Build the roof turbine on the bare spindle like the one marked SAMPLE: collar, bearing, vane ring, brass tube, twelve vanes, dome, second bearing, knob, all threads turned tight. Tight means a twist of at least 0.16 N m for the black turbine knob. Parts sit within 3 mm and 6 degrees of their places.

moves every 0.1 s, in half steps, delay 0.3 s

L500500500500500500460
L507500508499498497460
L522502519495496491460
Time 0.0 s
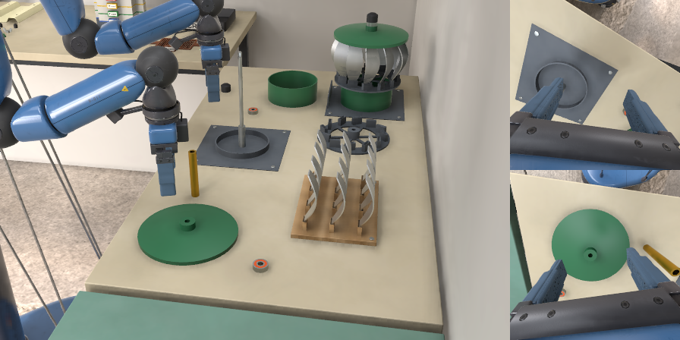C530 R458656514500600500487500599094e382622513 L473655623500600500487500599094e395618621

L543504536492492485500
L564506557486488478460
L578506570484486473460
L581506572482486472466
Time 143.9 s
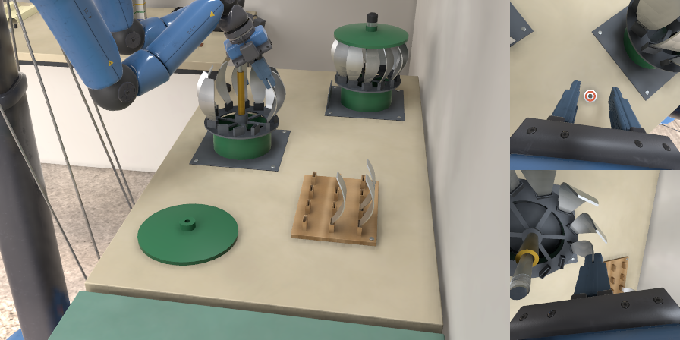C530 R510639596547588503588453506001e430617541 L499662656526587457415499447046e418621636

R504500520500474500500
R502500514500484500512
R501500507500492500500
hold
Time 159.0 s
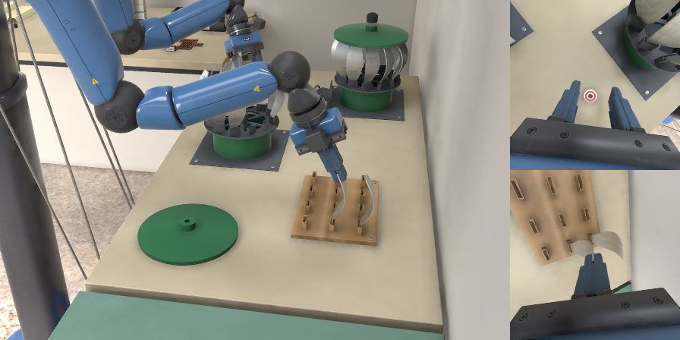C530 R542652510543590492588456484001e438617517 L499662656526587457415499447046e418621636

R463474597500498500500
R463478602500496500500
R461480601501496498500
R461480601
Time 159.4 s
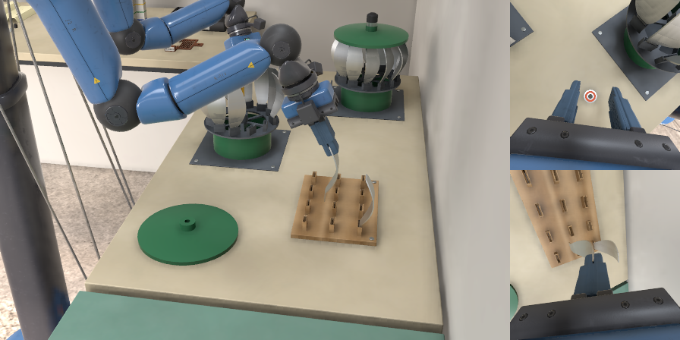C530 R537642522544589493588455485001e437617520 L499662656526587457415499447046e418621636

R461480601501498498500
R461480601500496500500
R461482601500496500500
R461480601501496498500
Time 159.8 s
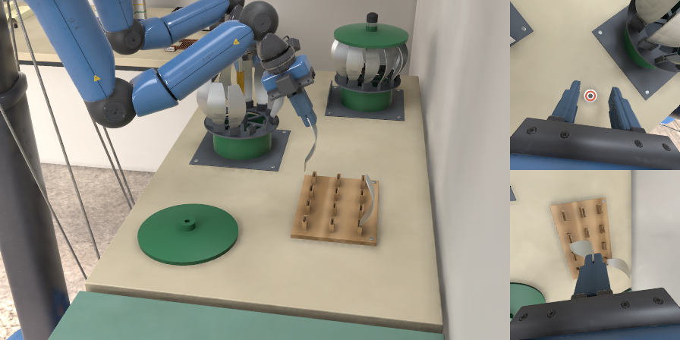C530 R529638542545589494588454487001e433619525 L499662656526587457415499447046e418621636

R461480601501496498500
R462480599
R466488590500498500500
R470496578
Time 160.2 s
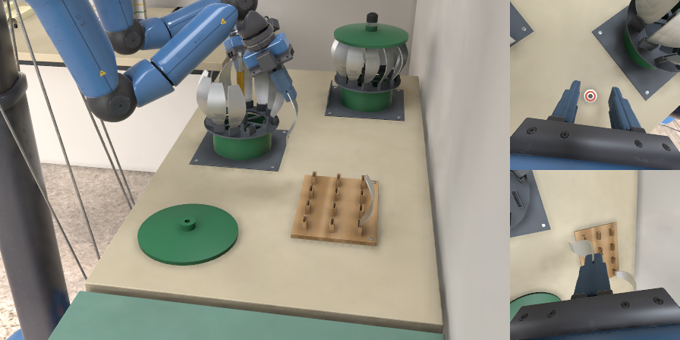C530 R519633566547588495588453489001e431618532 L499662656526587457415499447046e418621636

R473502567
R477504553
R483504536
R490502522
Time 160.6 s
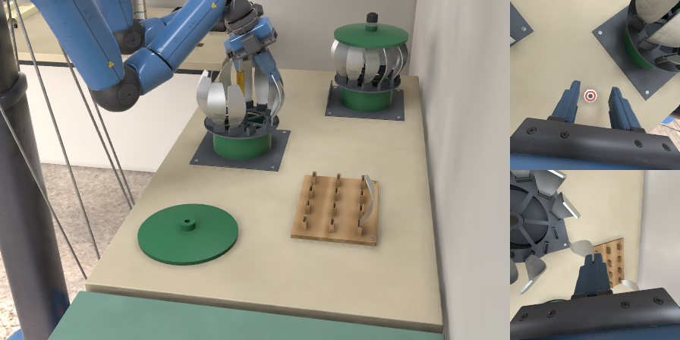C530 R512631584547588495588453491001e432617540 L499662656526587457415499447046e418621636

R496502509
hold
hold
R500504500
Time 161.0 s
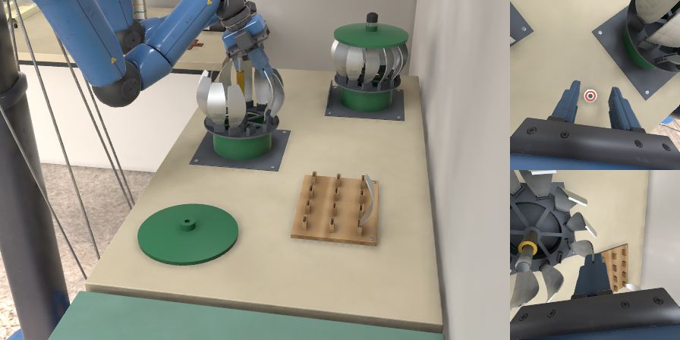C530 R508632593547588495588453490001e431616543 L499662656526587457415499447046e418621636

R500508500
R500508500
R500510500
R500518500
R500524500
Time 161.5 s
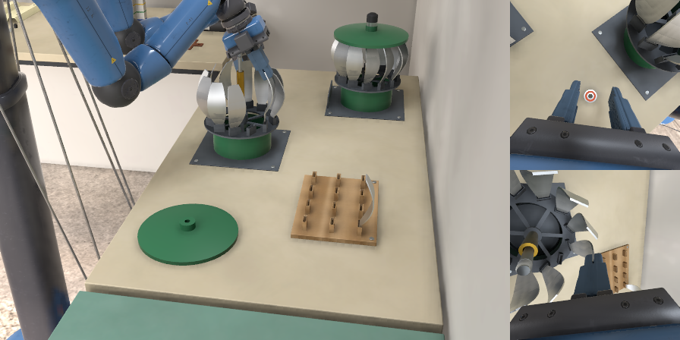C530 R508633593547588495588453490001e431616543 L499662656526587457415499447046e418621636

R498520499
R500512500
R500506500
hold
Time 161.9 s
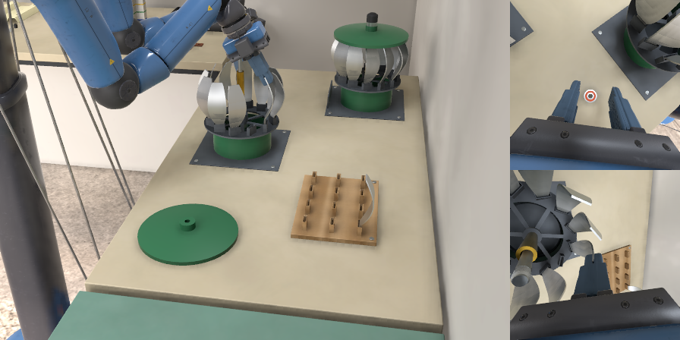C530 R508637593547588495588453490001e430616542 L499662656526587457415499447046e418621636

hold
hold
R501500503498494499500
R506500507498486499500
R508500515500478500500
